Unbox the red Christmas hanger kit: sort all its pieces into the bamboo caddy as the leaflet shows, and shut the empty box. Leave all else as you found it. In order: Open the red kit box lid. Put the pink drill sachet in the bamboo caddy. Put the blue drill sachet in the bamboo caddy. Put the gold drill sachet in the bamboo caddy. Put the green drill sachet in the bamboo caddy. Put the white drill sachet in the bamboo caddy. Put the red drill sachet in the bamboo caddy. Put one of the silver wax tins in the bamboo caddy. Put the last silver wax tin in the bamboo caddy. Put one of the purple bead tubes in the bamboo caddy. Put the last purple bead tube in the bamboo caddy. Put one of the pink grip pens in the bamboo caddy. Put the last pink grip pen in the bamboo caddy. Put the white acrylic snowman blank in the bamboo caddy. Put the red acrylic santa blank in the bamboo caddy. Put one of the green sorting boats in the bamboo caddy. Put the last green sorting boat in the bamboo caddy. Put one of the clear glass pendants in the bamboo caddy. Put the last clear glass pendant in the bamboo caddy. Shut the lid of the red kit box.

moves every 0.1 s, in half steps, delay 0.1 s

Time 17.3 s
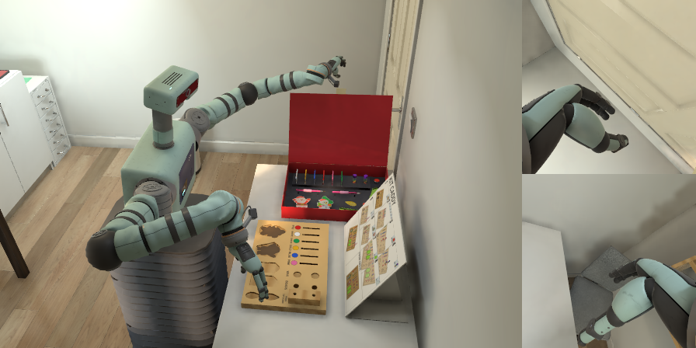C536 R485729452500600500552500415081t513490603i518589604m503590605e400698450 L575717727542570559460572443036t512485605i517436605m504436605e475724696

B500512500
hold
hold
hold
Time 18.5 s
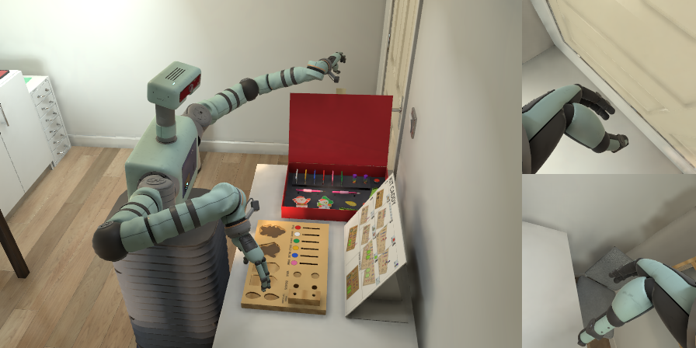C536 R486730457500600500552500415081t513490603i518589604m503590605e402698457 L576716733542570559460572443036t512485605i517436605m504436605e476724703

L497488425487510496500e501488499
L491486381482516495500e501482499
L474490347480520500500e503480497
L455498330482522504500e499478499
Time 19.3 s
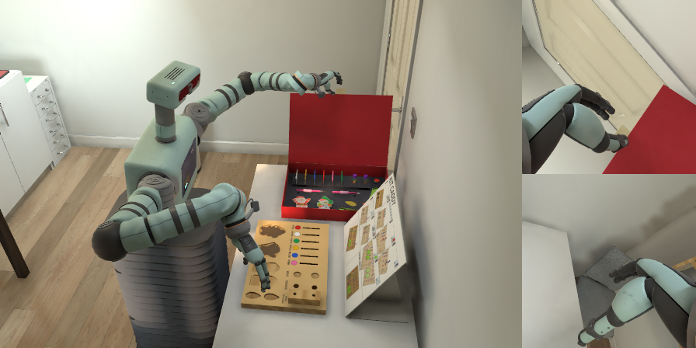C536 R486730457500600500552500415081t513490603i518589604m503590605e401697457 L564716683551578535446561442036t512485605i517436605m504436605e475716703

L426520429507516513500e500484497
L446514458506510509500
L471506481503506506500
hold
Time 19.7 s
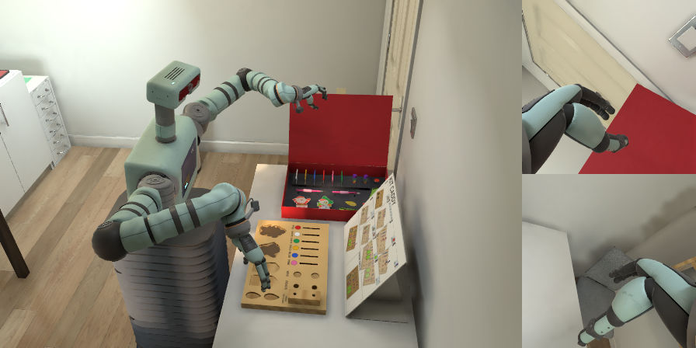C536 R486729457500600500552500415081t513490603i518589604m503590605e402697457 L547721663549581532434559453036t512485605i517436605m504436605e475712703

hold
hold
hold
hold
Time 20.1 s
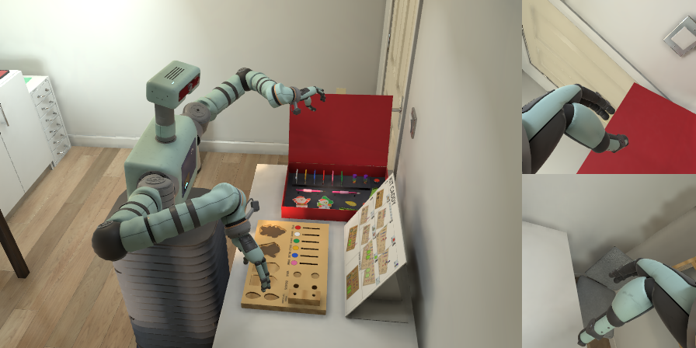C536 R486730457500600500552500415081t513490603i518589604m503590605e402697457 L545722662548582532432557455036t512485605i517436605m504436605e475712703

hold
L497496503
hold
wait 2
L503518500499504504500t500494500i500506500m500505500
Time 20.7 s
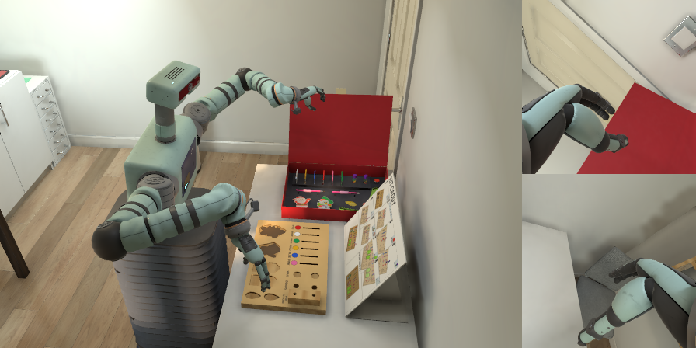C536 R486730457500600500552500415081t513490603i518589604m503590605e401697457 L545722662548582532432557455036t512485605i517436605m504436605e474712703

L508542500496510510500t500489500i500511500m500511500
L516566502495518515500t500494499i500503500m500502500
L518582502494522520500t502481495i500512497m500506498
L520590500494524523500t500497500i500504500m500504500
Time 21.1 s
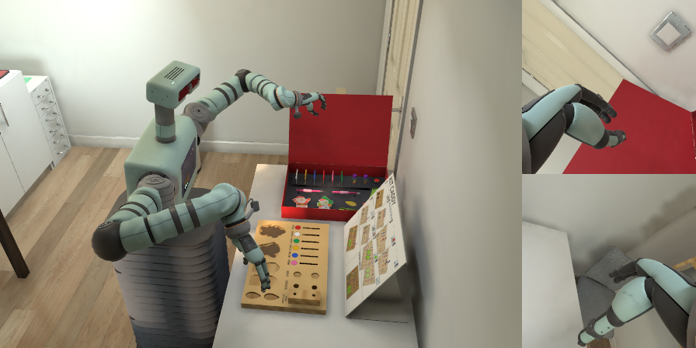C536 R486730457500600500552500415081t513490603i518589604m503590605e401697457 L547731661544586527424551459021t513477605i517444606m504443605e473715705

L523592500497524523500t501493498i500507498m500504499
L524592499498526524500t502482492i499514495m500508498
L523592498498526524500t500502500i500499500m500500501
L523592498500526523500t500495498i500503499m500503499
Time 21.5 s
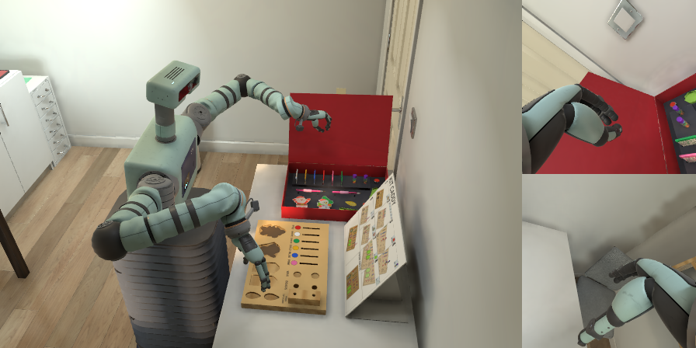C536 R486729457500600500552500415081t513490603i518589604m503590605e401697457 L552752661531593517410535474001t514465601i517454603m504448604e471722707

L523592498501526521500t499510504i501494502m500498501
L523592498502526523500m500499501
L523592498504524524500
L521588496504524521500t500504501i500498501e526532478
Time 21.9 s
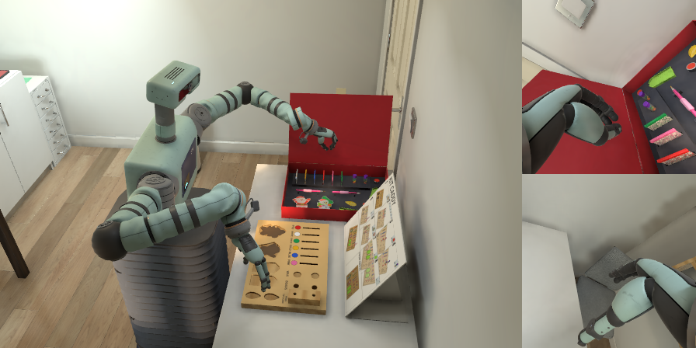C536 R486729457500600500552500415081t513490603i518589604m503590605e401697457 L557774660517598514402518493008t513470603i518450604m504449605e473730705

L521582496505524520500
L517566497505520514500t500501500
L510546499504514510500
L503522500
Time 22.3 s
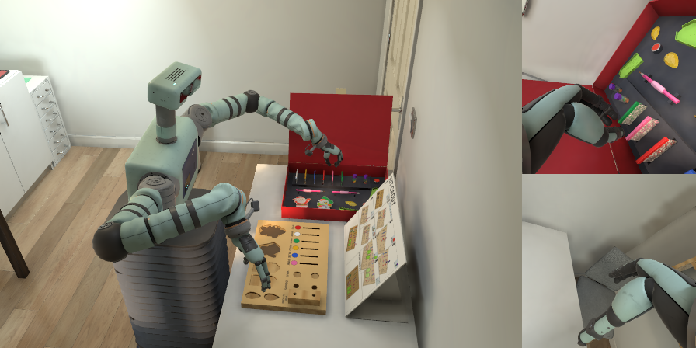C536 R486730457500600500552500415081t513490603i518589604m503590605e402698457 L562793659505599516401503510013t513473604i518448605m504448605e478737700

L499502501501502501500
L497496500
hold
hold
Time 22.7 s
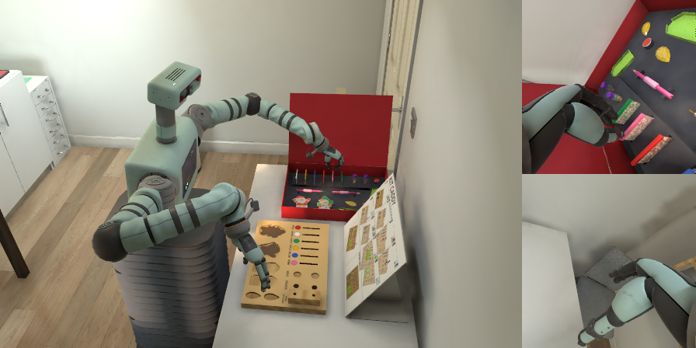C536 R486729457500600500552500415081t513490603i518589604m503590605e401698457 L562796659502598517401500514013t513473604i518448605m504448605e479738698

hold
hold
L500498500
hold
hold
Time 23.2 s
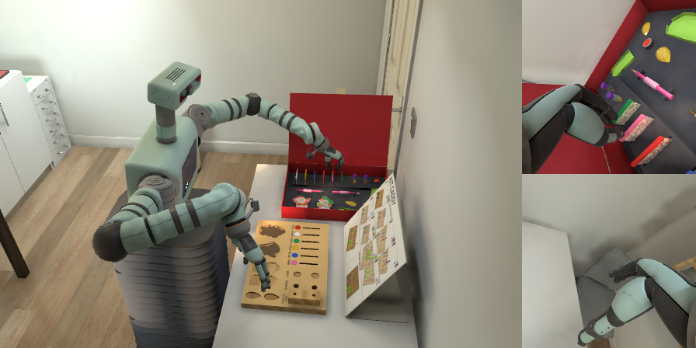C536 R486730457500600500552500415081t513490603i518589604m503590605e402698457 L563796659502598517401500514013t513473604i518448605m504448605e479738698

hold
L496518501
L494538500
L496544501
L497540503
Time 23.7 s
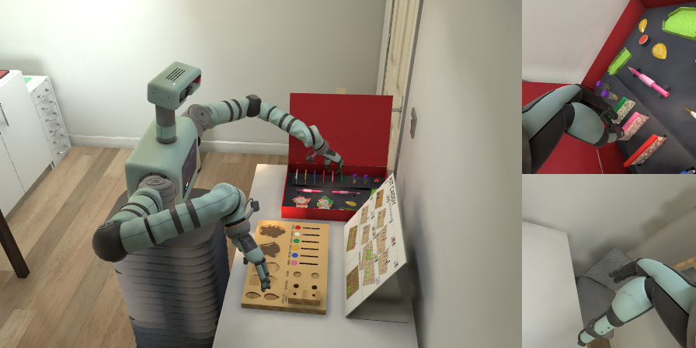C536 R486730457500600500552500415081t513490603i518589604m503590605e402698457 L562801659502599517401500514013t513473604i518448605m504448605e479741698

L497524500
hold
L497498500
Lt500498500i500503500m500503500
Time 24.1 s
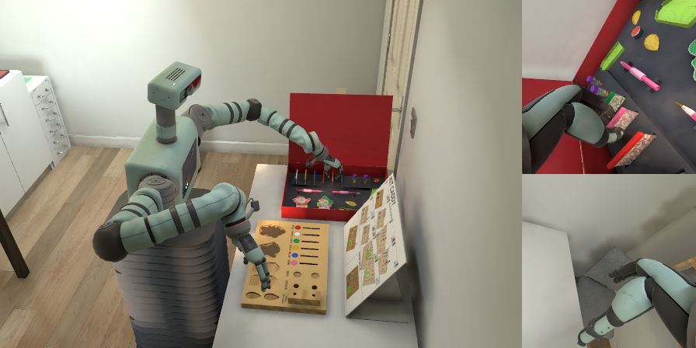C536 R486730457500600500552500415081t513490603i518589604m503590605e402698457 L562807659502598517401500513013t513473604i518448605m504448605e479744697

Lt500495500i500505500m500505500
Li500505500m500505500
Lt500496500i500506500m500505500
Lt500496500i500506500m500505500
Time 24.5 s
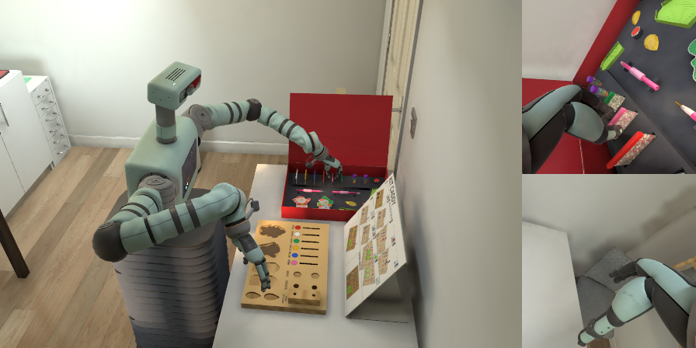C536 R486730457500600500552500415081t513490603i518589604m503590605e402698457 L562807659502598517401500514004t513469604i518452606m504453605e479744697

Lm500505500
Lt500496498i500503498m500501499
Lt501491496i499505497m500501498
hold
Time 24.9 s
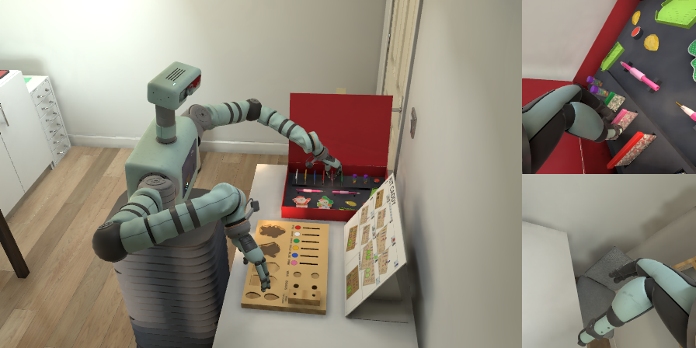C536 R486730457500600500552500415081t513490603i518589604m503590605e402698457 L562806659502598517401500514001t513469605i518456606m503455606e479744697

Lt501491497i500505498m500503499
Li500506498m500504499
hold
hold
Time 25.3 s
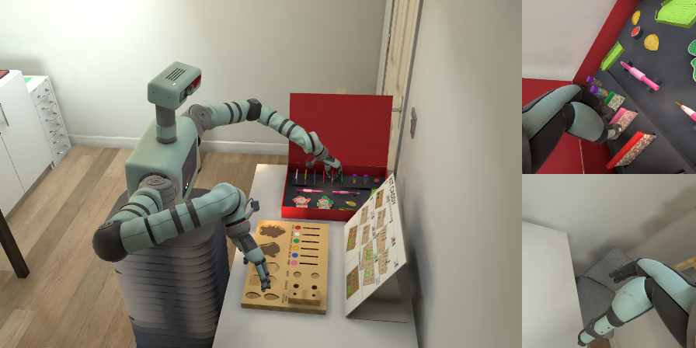C536 R486730457500600500552500415081t513490603i518589604m503590605e402698457 L562807659502598517401500514000t513468604i518455605m503455606e479744697

L499472501
L497446500
L495424489500504500500
L489416472499510499500
